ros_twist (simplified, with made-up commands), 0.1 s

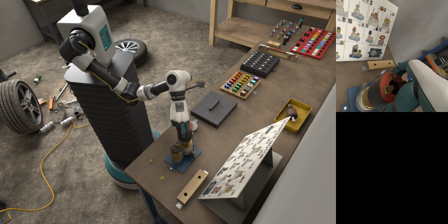R 536 -336 198, 1 -5 -100, 30 -95 5, 60, tips 16 8 124, 24 83 125, 6 83 126, -10 43 56, -22 41 51. Base. Camera 684 -927 970, -23 64 -73, 97 24 -10

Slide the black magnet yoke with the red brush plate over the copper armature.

twist: {linear: {x: -0.005, y: 0.000, z: -0.021}, angular: {x: 0.00, y: 0.00, z: 0.00}}
gripper: {position: 0.045}
thumb: {thumb_x: 0.000, thumb_y: 0.000, thumb_z: 0.000}
index: {index_x: 0.000, index_y: 0.000, index_z: 0.000}
middle: {middle_x: 0.000, middle_y: 0.000, middle_z: 0.000}
ring: {ring_x: 0.000, ring_y: 0.000, ring_z: 0.000}
little: {little_x: 0.000, little_y: 0.000, little_z: 0.000}
cmd_vel: {linear: {x: 0.000, y: 0.000}, angular: {z: 0.00}}
